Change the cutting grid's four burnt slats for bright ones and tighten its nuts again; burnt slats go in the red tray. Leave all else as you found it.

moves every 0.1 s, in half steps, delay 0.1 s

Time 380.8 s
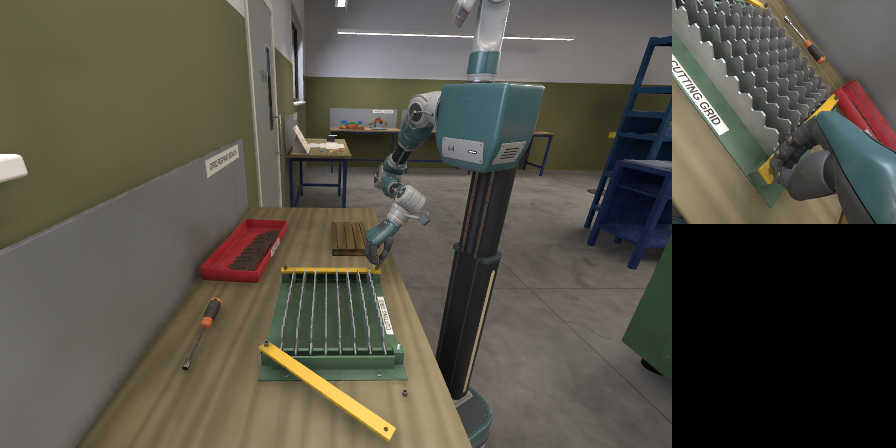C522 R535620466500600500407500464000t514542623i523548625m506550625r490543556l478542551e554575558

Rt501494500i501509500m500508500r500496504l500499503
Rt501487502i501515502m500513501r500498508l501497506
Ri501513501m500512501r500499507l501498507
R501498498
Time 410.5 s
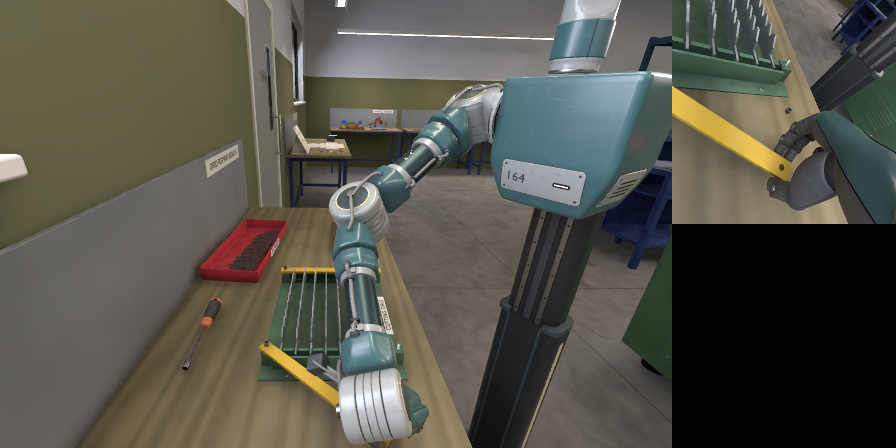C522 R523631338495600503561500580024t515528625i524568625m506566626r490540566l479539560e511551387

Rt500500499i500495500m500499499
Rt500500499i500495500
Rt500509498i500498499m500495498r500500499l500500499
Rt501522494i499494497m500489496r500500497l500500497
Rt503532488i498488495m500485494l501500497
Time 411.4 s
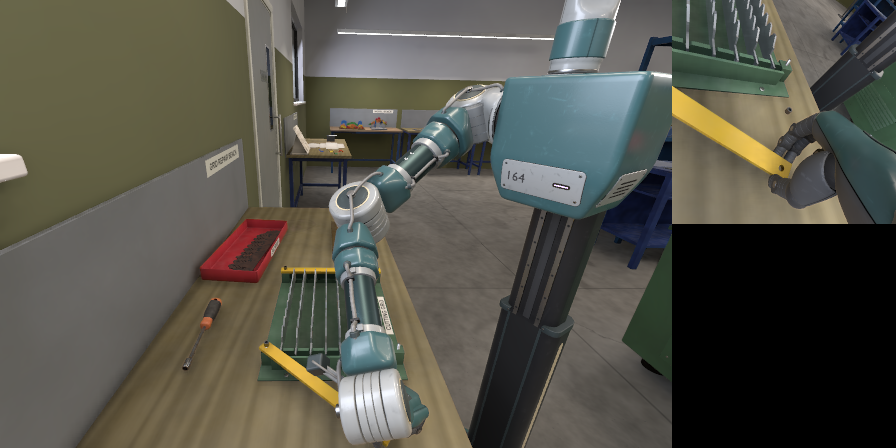C522 R523631338496600503560500580018t515531624i524564625m506564625r490540561l479540555e511551388

R511464516493494490500t504531487r500500497l500500498e473482529
R523464537495482489500
R534470557495474491500m500483492r500501497l500501498
R540480572498468494500
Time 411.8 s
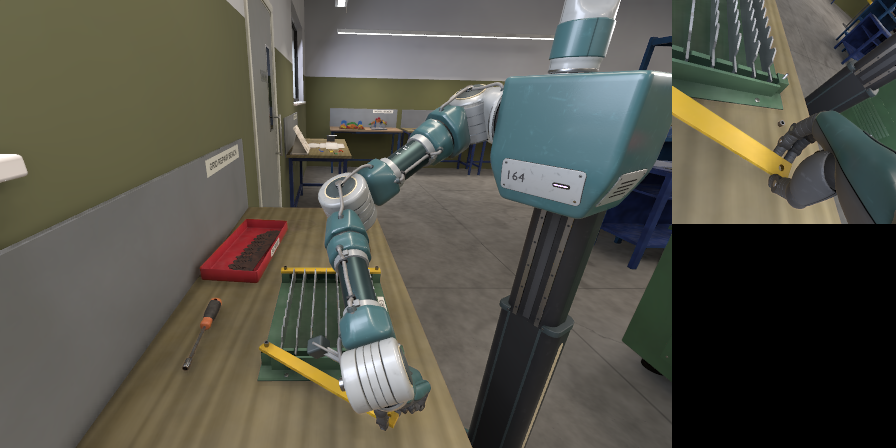C522 R527624345503600497551501586018t515531624i524564625m506564626r490540558l479540553e505548397

R540488578501466496500
R535492582501466498500r499501499l500501499
R529492583501466498500
R524494587501464498500
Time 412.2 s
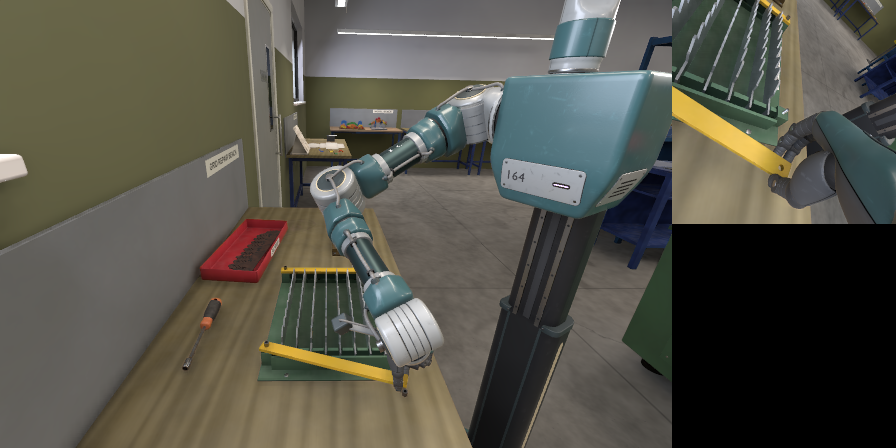C522 R535622362506600497527501596018t516531624i524564625m507564625r490541557l478542551e500547409

R517496585501466498500r500502499e478476540
R511496578502468499500e477464528
R507496565502474499500e483470522
R504496547502480499500
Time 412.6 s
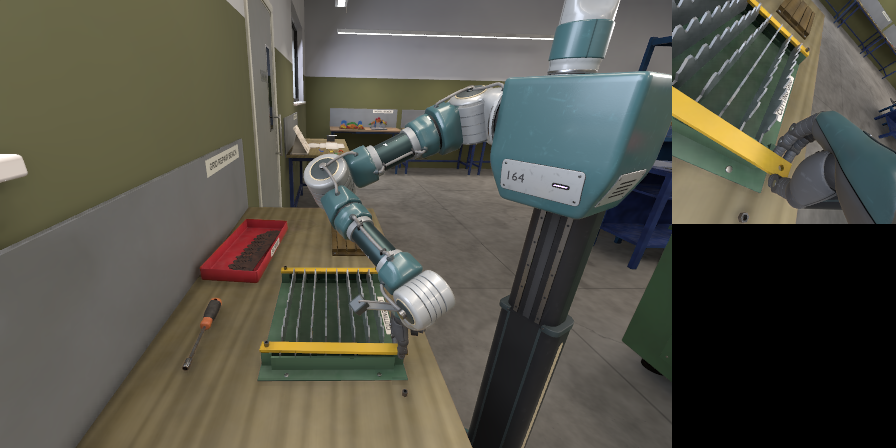C522 R537621379507600499503501600018t516531624i524564625m507564626r490543556l478542551e496542417

R502498529502488499500
hold
hold
hold
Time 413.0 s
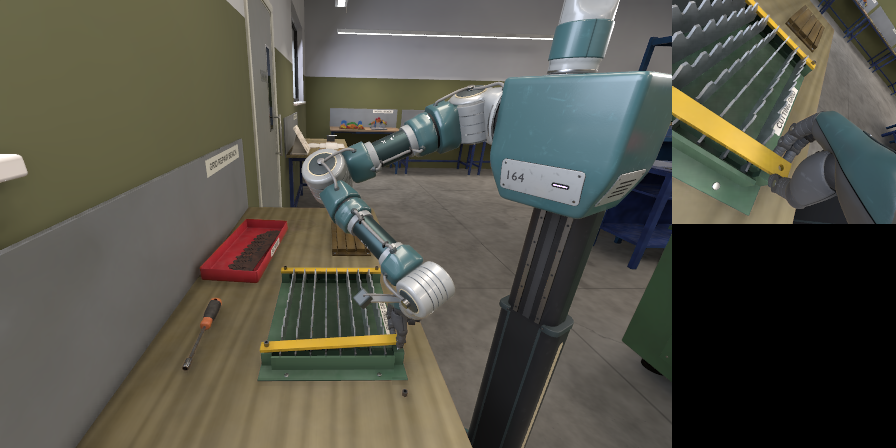C522 R537621383508600499498501600018t516531624i524564625m507564626r490543556l478542551e496541419

hold
Rt504530488m498482492
R504502499
R504506499
R504508499
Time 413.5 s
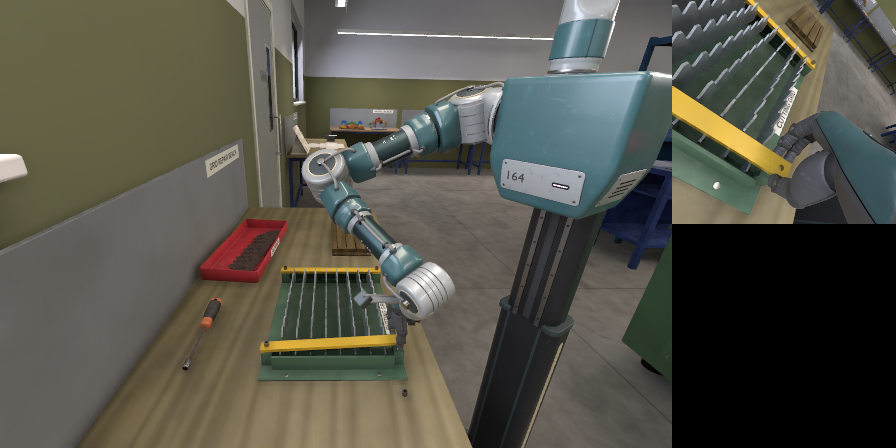C522 R537622383507600500498500600018t516531624i524564625m506564626r490543556l478542551e496542418

R504506499
R504506499501500502500
R504508499501500504500
R504508499500500506500
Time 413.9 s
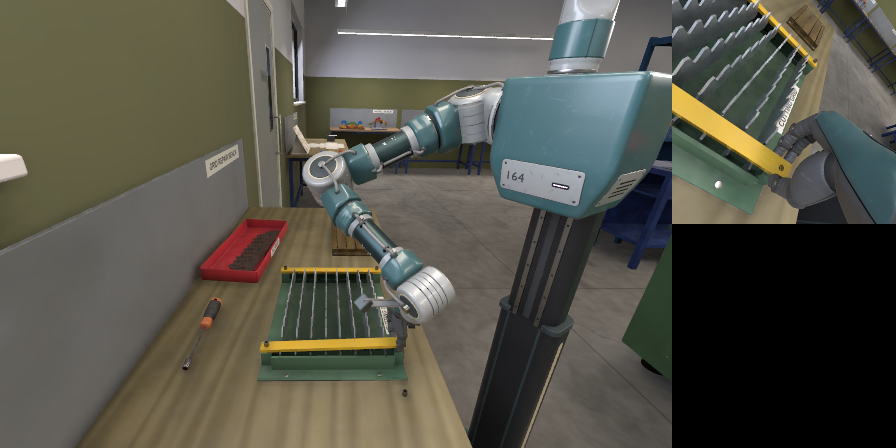C522 R537624383506600500498500600018t516531624i524564625m505564626r490543556l478542551e497543418

R504508501500502508500
R504508499500502508500
R504508499500500508500
hold
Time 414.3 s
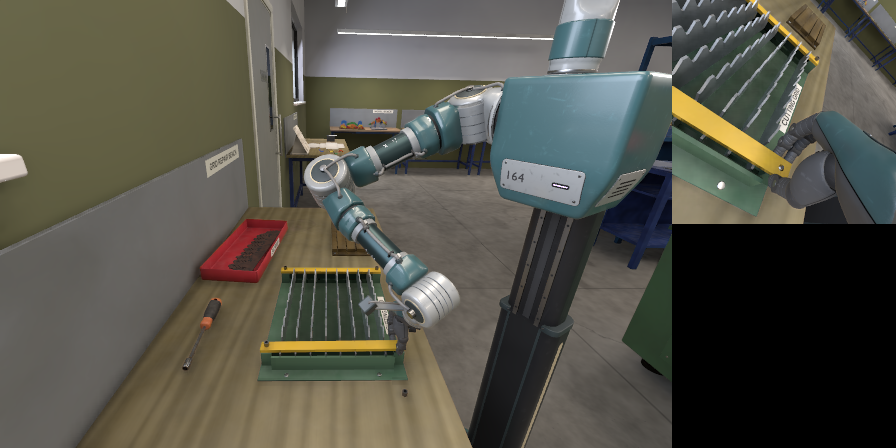C522 R537626383501600500498500600018t516531624i524564625m505564626r490543556l478542551e497544416

hold
hold
R502500499t502516495i499493498m500490496
Rt501500500i500500501m500499500
Rt500499500i500501500m500501500
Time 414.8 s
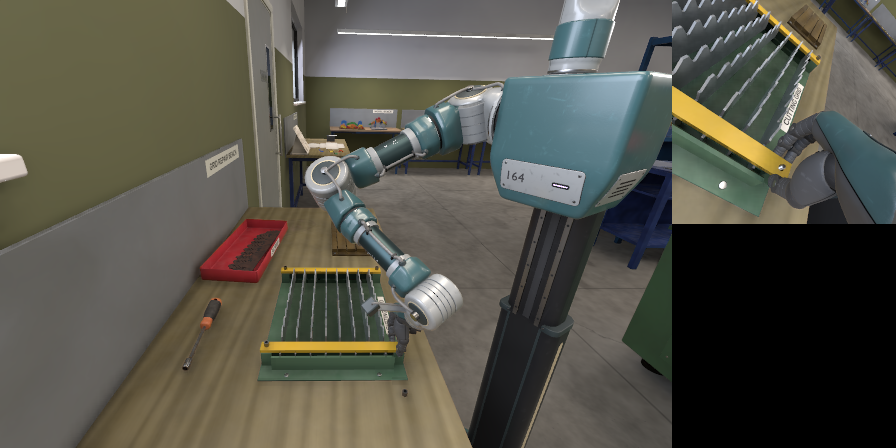C522 R538626383500600500498500600020t516530625i524565625m506564626r490543556l478542551e498544416

Rt500499500i500501500m500502500
Rt500499499i500502499m500502499
R502494499t500498500i500503500m500502500
R502476499500502500500t500493500i500507500m500506500r500498504l501498502
R503460495500508500500t500494500i500505500m500505500r500499503l501498503
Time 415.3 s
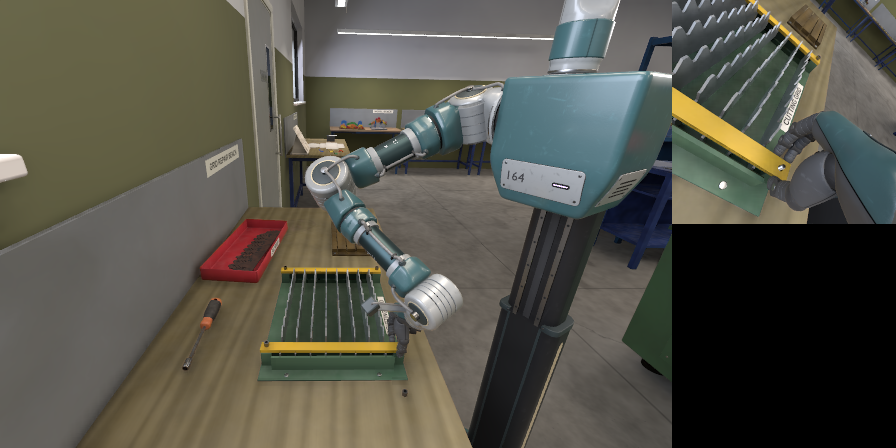C522 R537624383500600500499500600028t515526624i524569625m506568626r490542557l478541552e497543416

R504460478500532500500t500496500i500502500r500498507l500498505
R505468459498558501500t500499500r500499505l500499504
R505482446498576501500r500500504
R503494441498586501500m501500500r500500502l501500502
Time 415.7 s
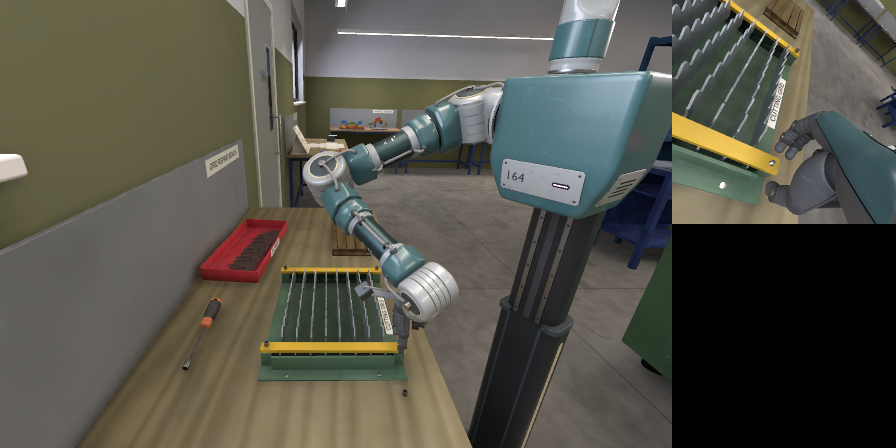C522 R538617375500600500536500593035t515522624i524571625m506572626r490541563l478539557e497543418

R503500439498588501500r500500502e506514513
R504506443498584501500l500500502e506514513
R503532455498564501500r500500502
R504556472498542501500l500500501
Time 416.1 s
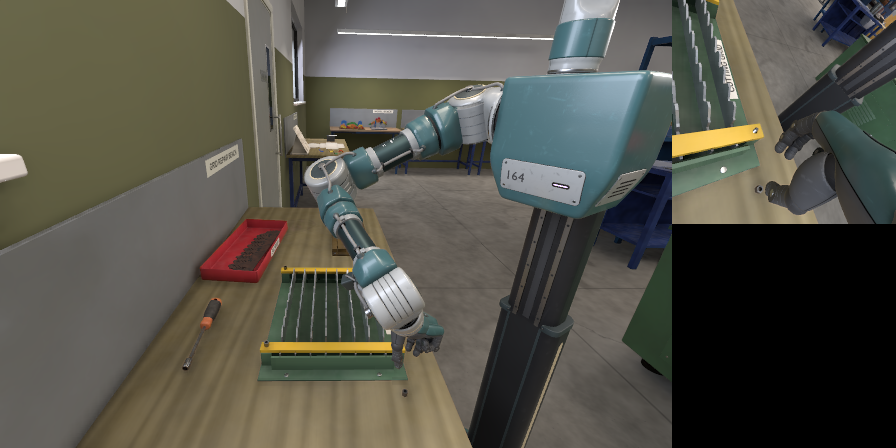C522 R538618365500600500579500561035t515522624i524571625m507572626r490541565l478539559e498547420

R504558486498520501500
R503544497
R504524499
hold
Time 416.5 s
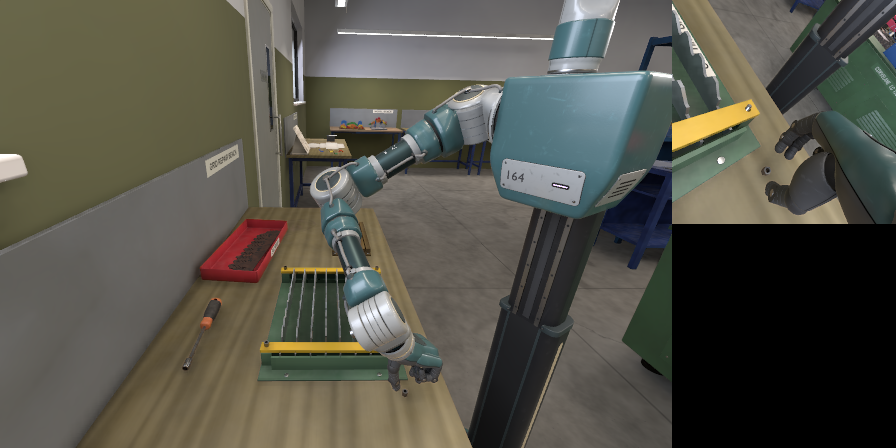C522 R538629362500600500587500549035t515522624i524571625m507572626r490541566l478539559e501552419

hold
hold
R501510502500464500500t500505500i500496500m500494500
R501522504502434499500
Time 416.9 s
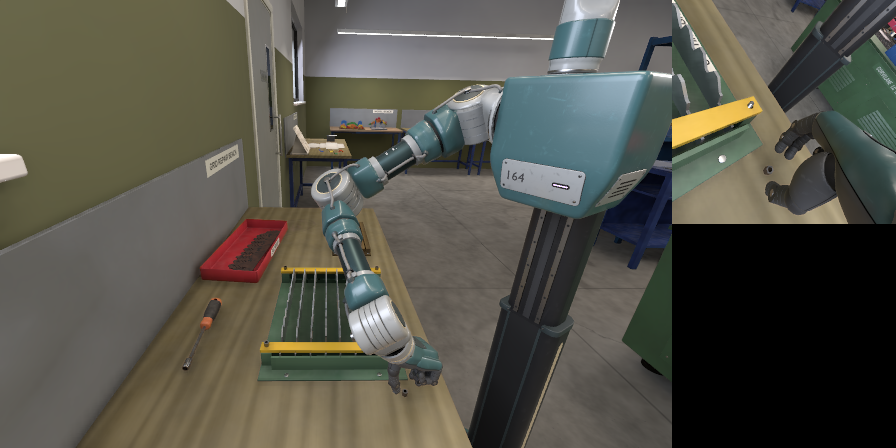C522 R538631362500600499581500558032t515523624i524570625m507570626r490541566l478539559e502552417

R504526499502448501500t500505500i500496500m500495500
R504524499501478502500i499499500m500498499e507502475
R502514501t501512497i499495499m499494498r500500498l501500499
Rt500501500i500499500m500498500r500499500l501500500
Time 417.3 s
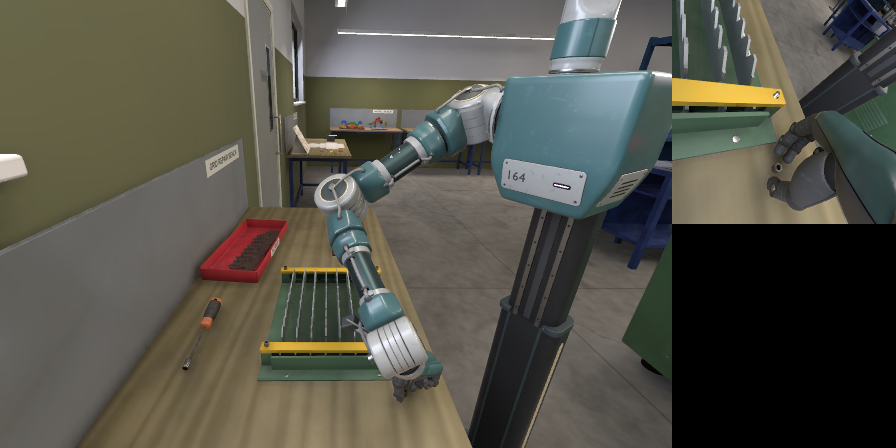C522 R538635362500600500565501576016t516533623i523565625m506563624r490541565l479539559e503553411

Rt500510497i500495499m500495498r500500498l500500499
R504500499t499496501i500500501m500503501r500500501l500500501
Rm500503501
hold
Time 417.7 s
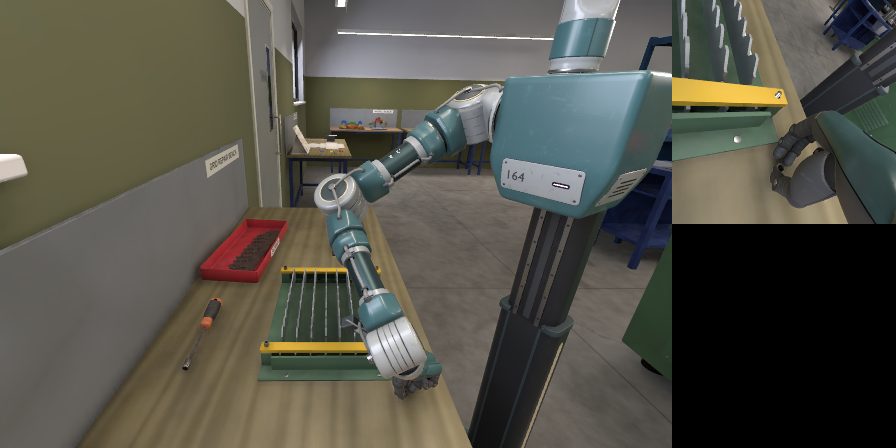C522 R538636362500600500565501576017t515531624i523564625m506564625r490540566l479539559e503553411

Rt500502501i500495500m500496500
Rm500495500
Rt500505500i500494500m500495500
Rt500505500i500494500m500495500
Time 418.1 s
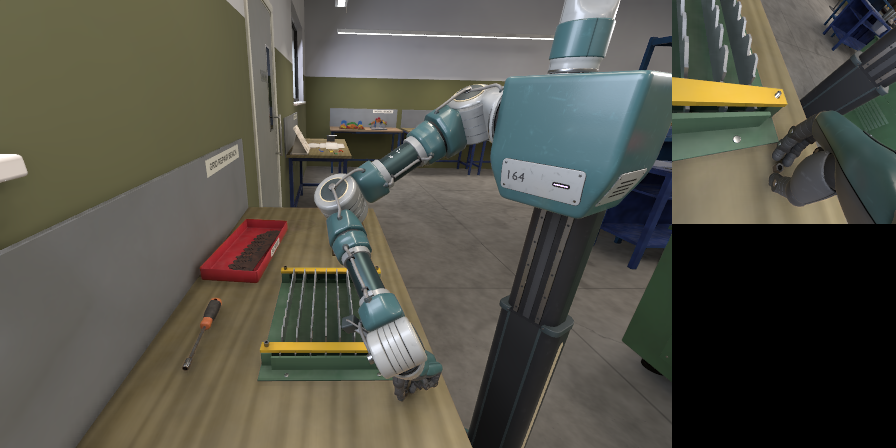C522 R538636362500600500565500576011t515533624i523559626m506560625r490540566l479539560e503553411

Rt500505500i500494500m500495500
Rt500504500i500493500m500495500
Rt500500499m500495500
Rt500505498i499497498m500498498r500500499l500500499
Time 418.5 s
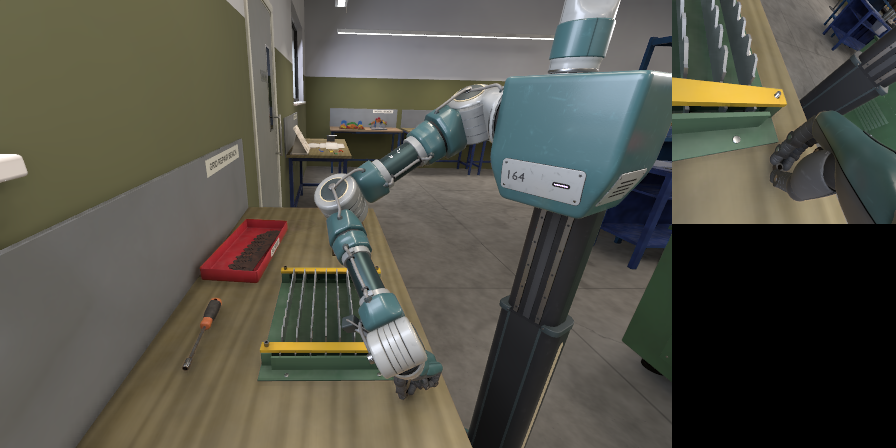C522 R538635362500600500565500576003t515535625i524553626m506554626r490540566l479539560e503553411

Rt501511496i499496497m500497497r500500497l500500498
Rt502517495i499495497m500496497l501500497
Rt502514496r500500497
Rm499494498r500500497l501501497
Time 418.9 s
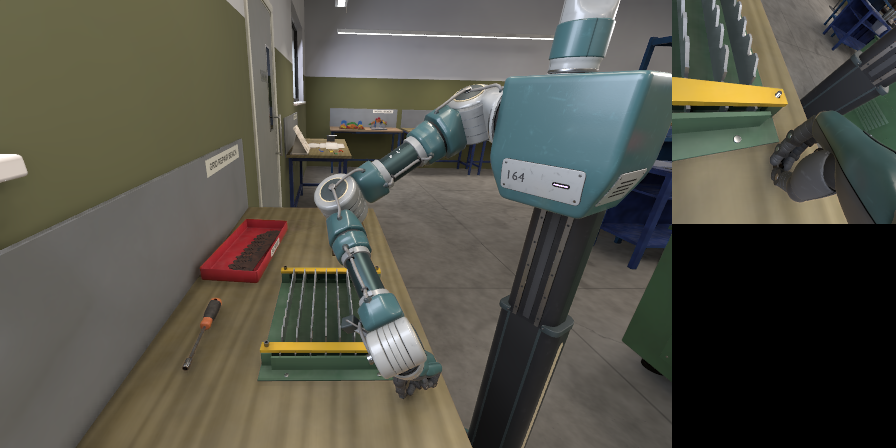C522 R538636362500600500565501576000t515540624i525553625m507555625r490540563l479539557e503553411

Rt501511496i498493497m499494497r500500497
Rr500500497l500500498
Rr500500497l500500498
hold
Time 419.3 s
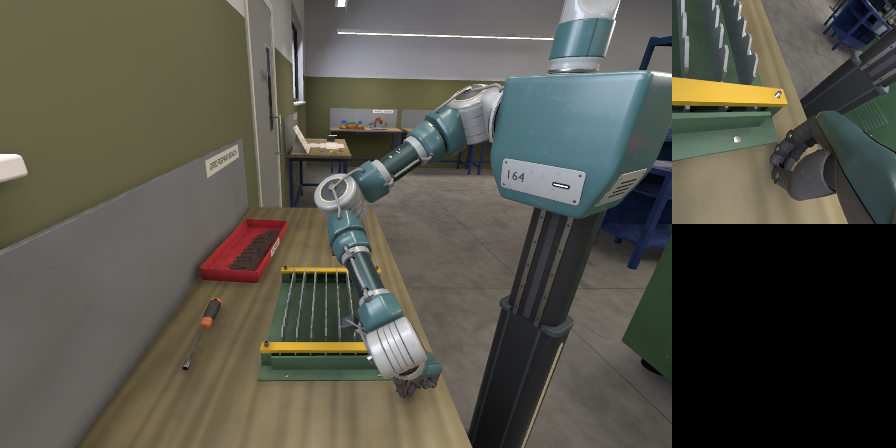C522 R538636362500600500565501576000t515540624i525553625m506554625r490540559l479540554e503553411

R502486499r500501497l500501498
R502466499
R502448499
R502438501502498499500r499501499l500501499
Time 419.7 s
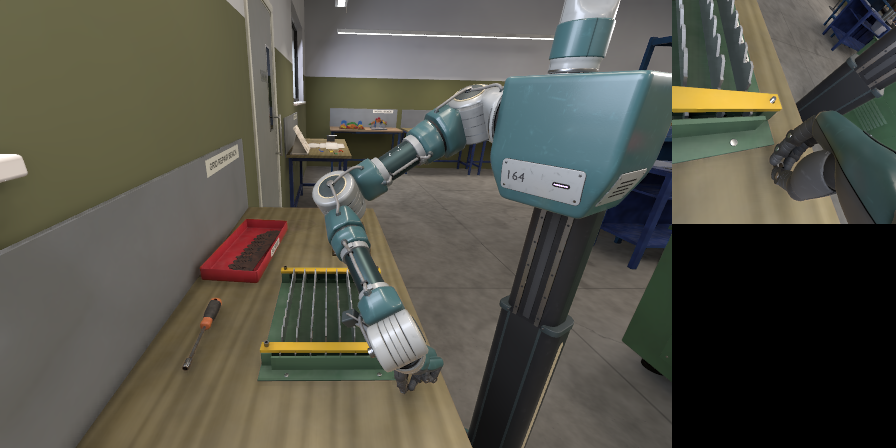C522 R538629362500600499565501576000t515540624i525553625m506554625r490541557l479540552e501550412

R502436508502480499500
R503444518502452499500
R502462529502428499500r500501499e487466477
R503484532502416499500e491468469
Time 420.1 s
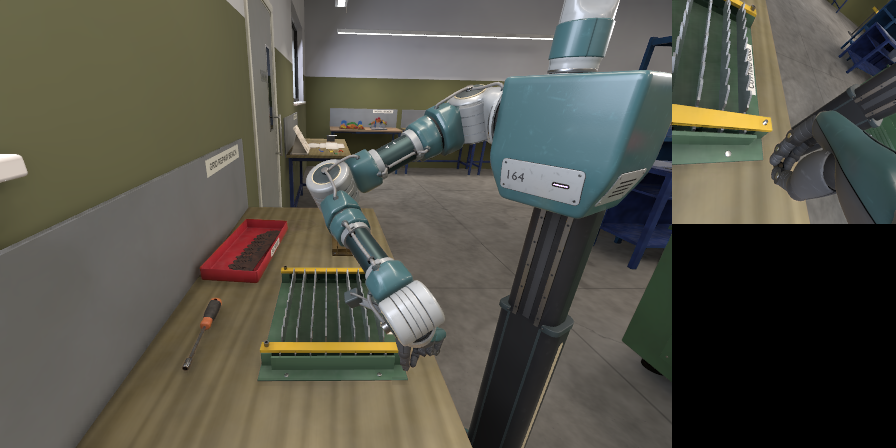C522 R538617367500600499530501595000t515540624i525553625m506554625r490542556l478541551e498543410

R502496535502412499500e490456459
R502500535502412501500e492456461
R502500535502412501500e497468470
R503500537502412499500e498476480
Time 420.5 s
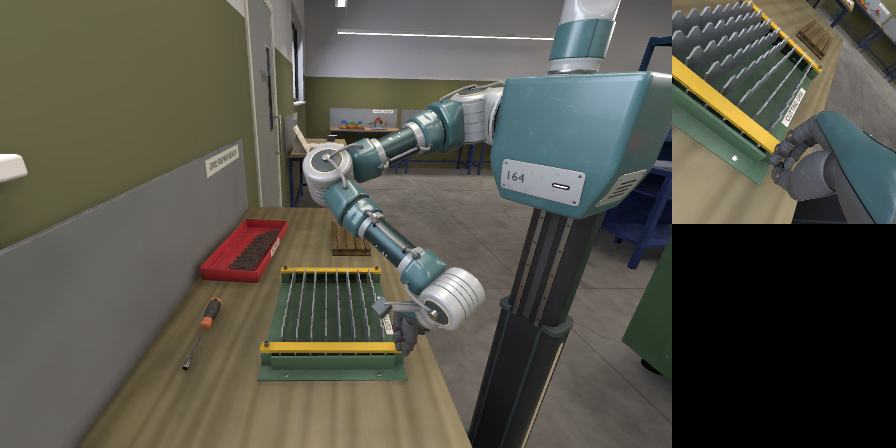C522 R538617374500600499472500596000t515540624i525553625m506554625r490543556l478541551e497535402

R503498537502412499500e498474480
R503498537502412501500
R503506530502426501500e500486487
R504518520502450501500e500506500
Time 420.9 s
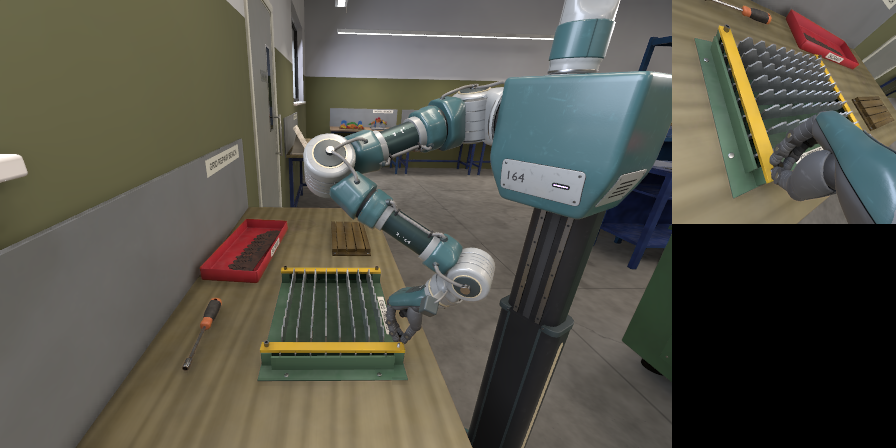C522 R538618382500600499421500561000t515540624i525553625m506554625r490543556l478541551e496531399

R505518509502474501500
R503510503
hold
hold
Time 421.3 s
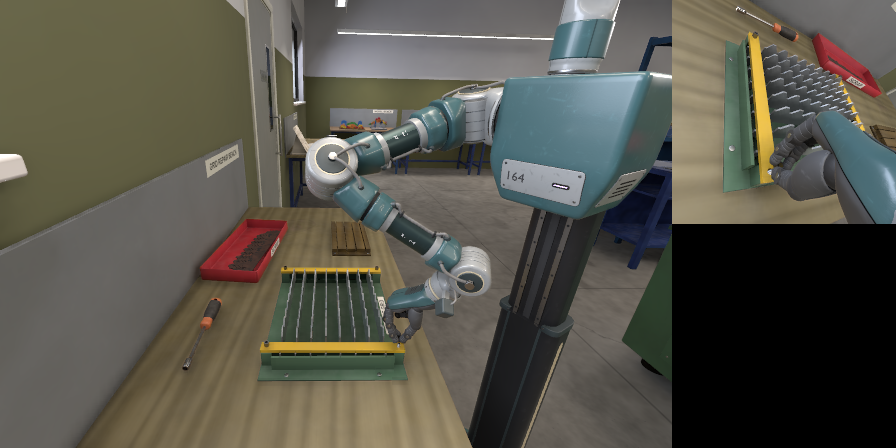C522 R538620383500600500414500552000t515540624i525553625m506554625r490543556l478541551e497533398

R504498499500500500500
R504502499
R506506498
R506508498
R503508497
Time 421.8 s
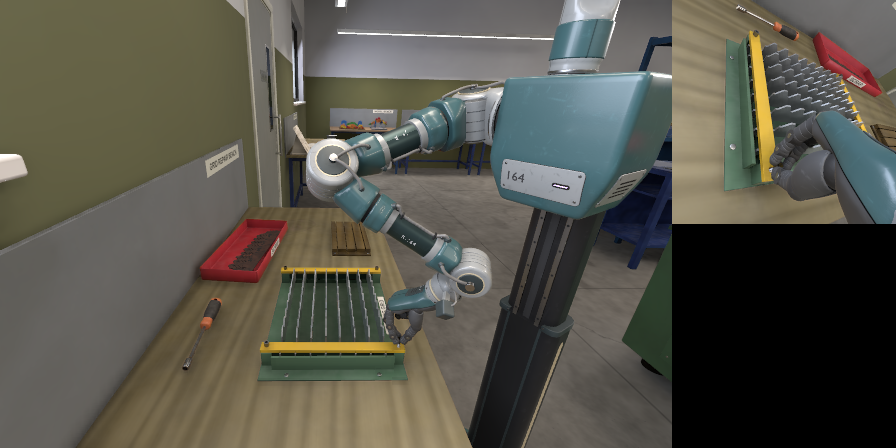C522 R539622383500600500414500552000t515540624i525553625m506554625r490543556l478541551e498533398

R502508499i497492497
R502506499
R504504499
hold
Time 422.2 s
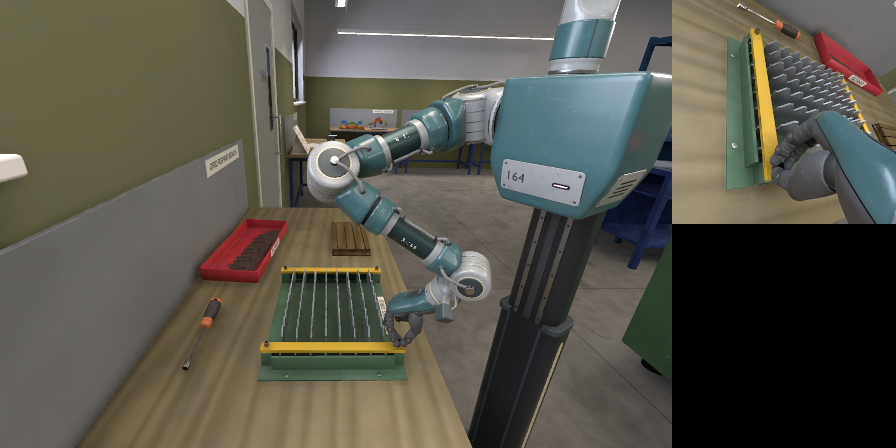C522 R539623383500600500414500552000t515539624i524553625m506555625r490543556l478541551e498534398

hold
R502502499500504500500
R500502500500514500500
R501500502498544501500
R501500502498574501500
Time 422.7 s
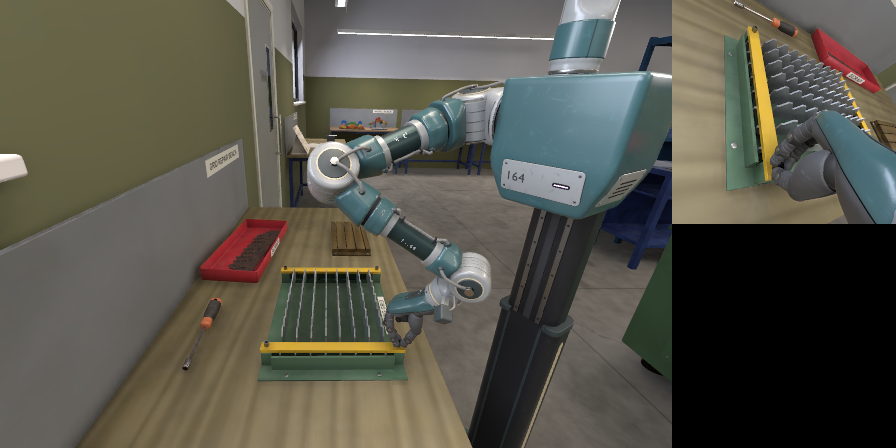C522 R539623383500600500423500564000t514539624i524552625m506555624r490543556l478541551e497535400

R501502502498594501500
R501502502498602501500t503512496i498494498
R501500502498606501500
R502500501498608501500
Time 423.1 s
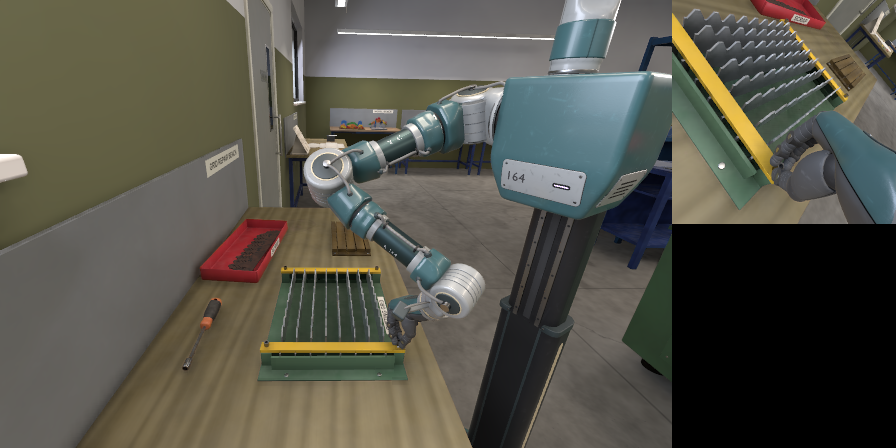C522 R538623383500600500476500597000t515539624i523552625m506554624r490543556l478541551e496540412

R503502503498608501500
R503502503498606501500
R504502501498606501500
R504502501496606501500
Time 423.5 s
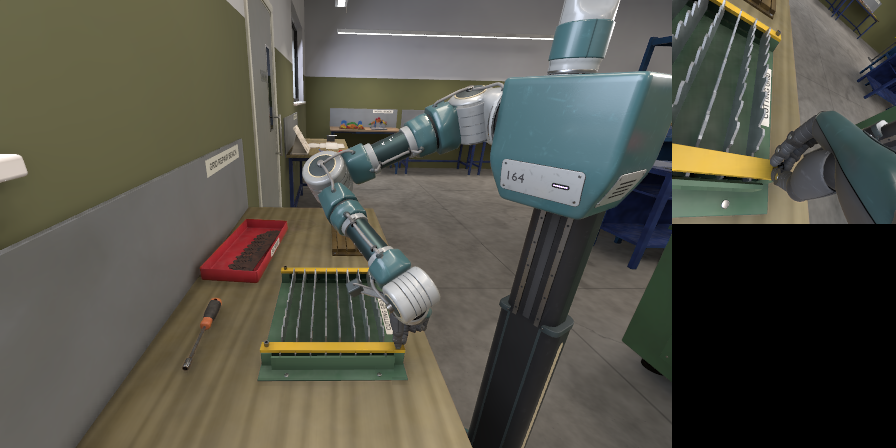C522 R537623383500600501561500579000t515538624i523552625m506554624r490543556l478541551e496543429

R504502501496606501500e510498597
R504502501498606501500
R504502501498608501500t502513495m500496498
R504502501498608501500
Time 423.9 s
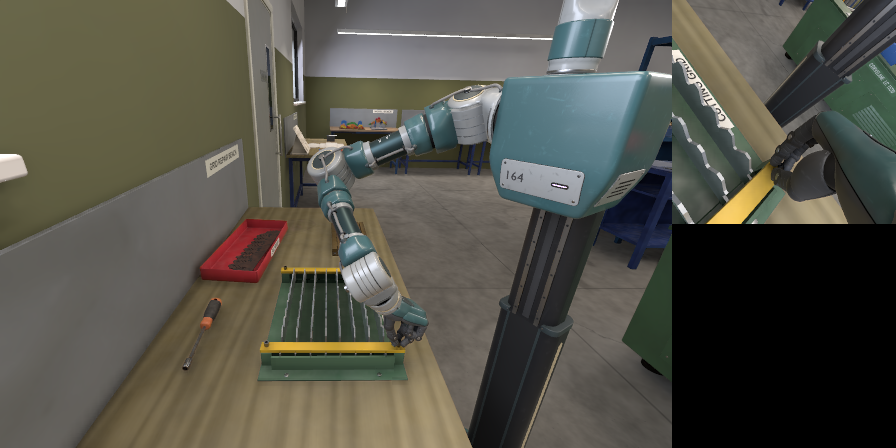C522 R537623383500600500597500522000t515538624i523552625m506554624r490543556l478541551e500543450

R504502499498606501500e533486597
R504502499499606502500
R504502499499604502500
R505502496496602501500
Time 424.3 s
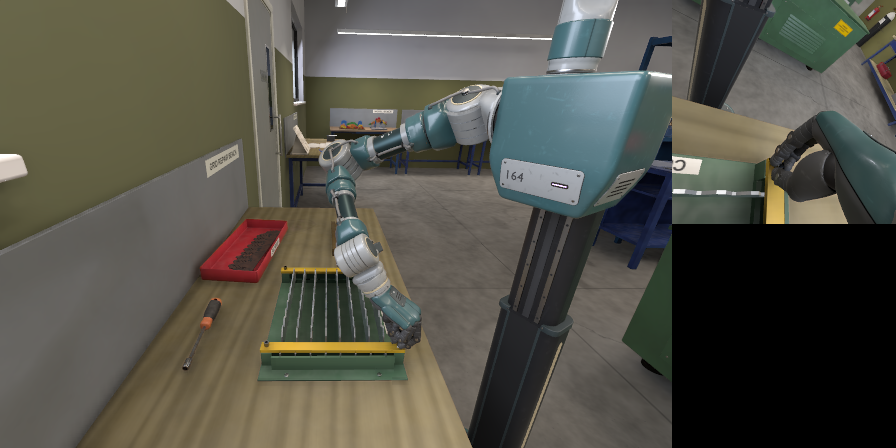C522 R537623384500600501584501446000t515539624i523552625m506555624r490543556l478541551e507540469

R505500496496592501500e549502567
R503500497499582502500
R503500497499578502500
R503500497498576501500
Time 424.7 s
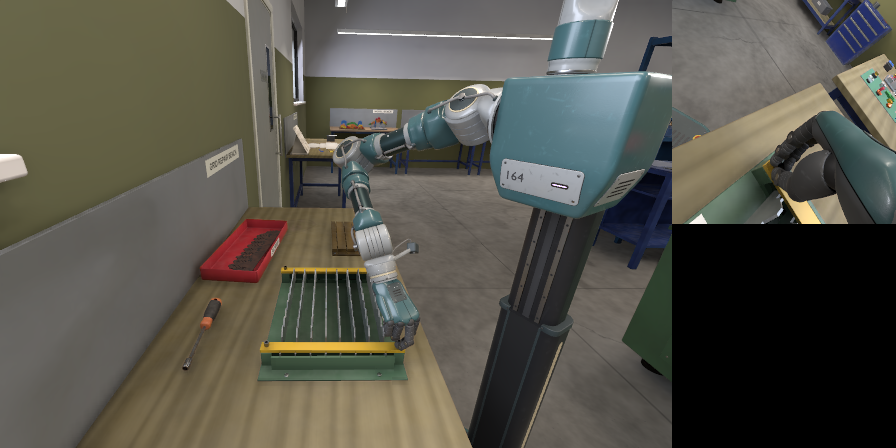C522 R538623383500600501533501406000t515539624i523552625m506554624r490543556l478541551e518542480

R503500495498580501500
R503500495499584502500
R503500495499594504500
R503502495499602502500
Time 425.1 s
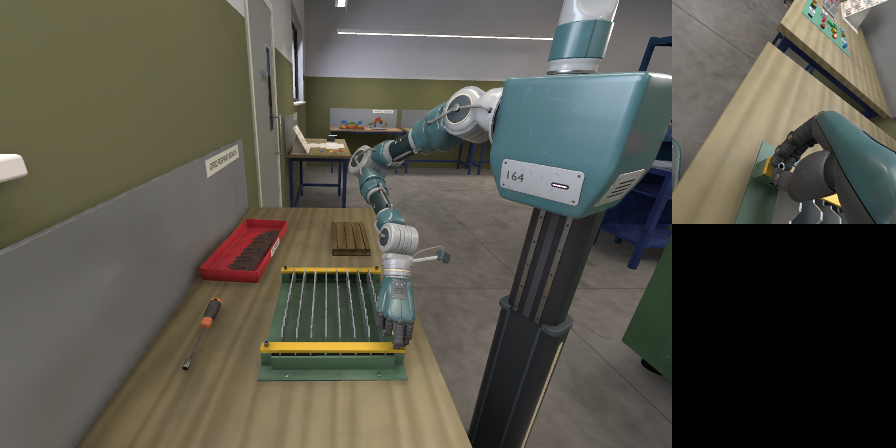C522 R537622383500600501463501407000t515539624i523552625m506554624r490543556l478541551e532553485

R501500496499606502500
R501500496499606502500
R499500496499606502500
R499500496501606502500
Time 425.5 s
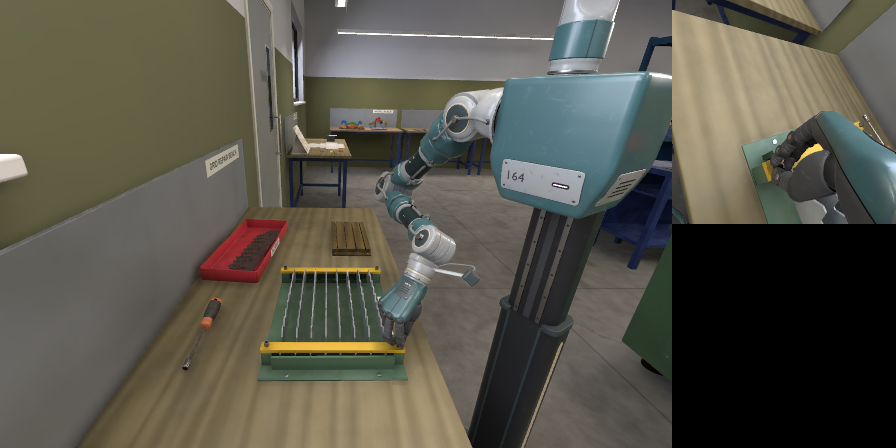C522 R537622383501600499413500452000t515539624i523552625m506555624r490543556l478541551e554573477

R499500498501596502500
R499500498501582502500e575552421
R499498498501552502500
R500496500501520502500
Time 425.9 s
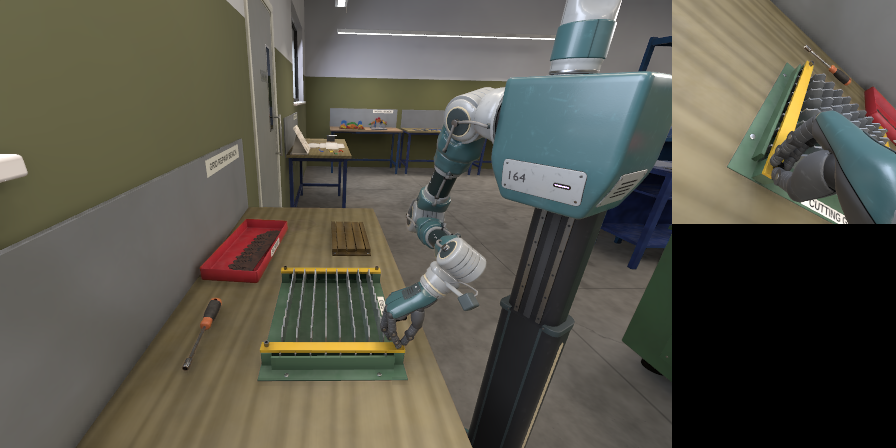C522 R537623384500600500402500518000t515539624i523552625m506555624r490543556l478541551e570585462

R500496500501504502500
hold
hold
R502500499500500500500
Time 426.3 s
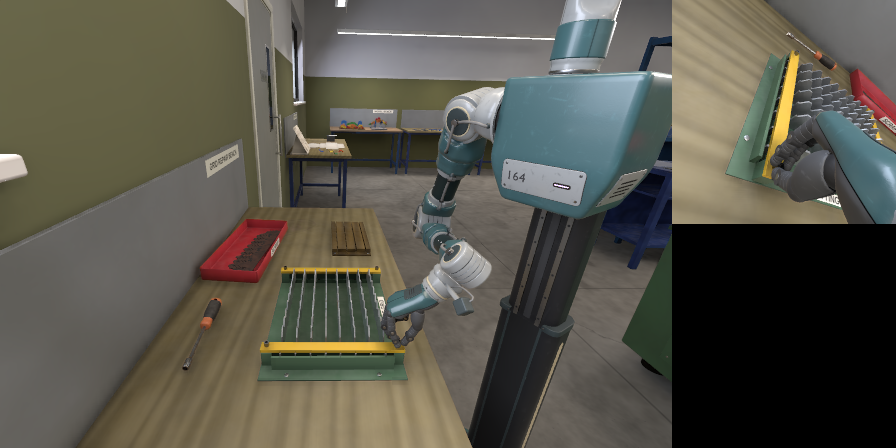C522 R537623384500600499402500520000t515539624i523553625m506555625r490543556l478541551e571585461

Rt501512496i498493497m500496499
hold
hold
R502500499500500500500
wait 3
R500498500t501509497i499494497
R500496500502498499500t500504499i500498499m500499499
Rt500499500i500501500m500501500
R500498500501496502500t500499500i499501500m500502500
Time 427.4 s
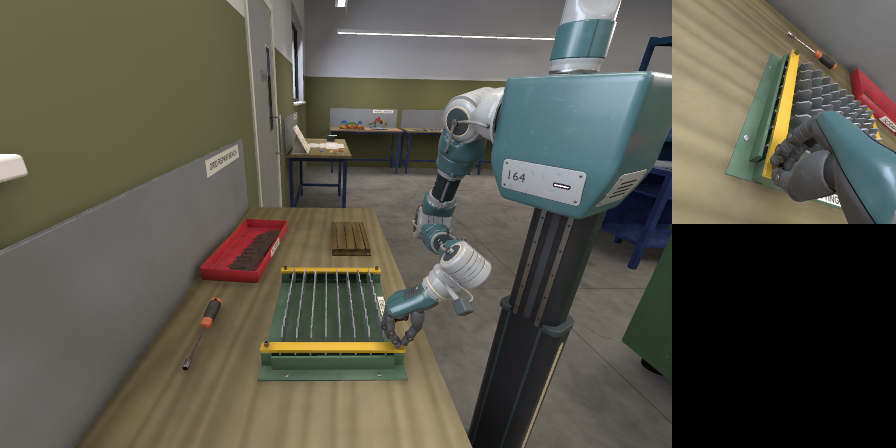C522 R537622384500600500402500520002t514537624i524554625m506556625r490543556l478541551e571585461

R500498500501494502500t500499500i499502500m500502500
R502500499500488500500t500499500i499502500m500503500
R502500499500464500500t500496500i500506500m500505500r500500501l500500501
R502500499500434500500t500491499i500511499m500507500r500500503l500500503
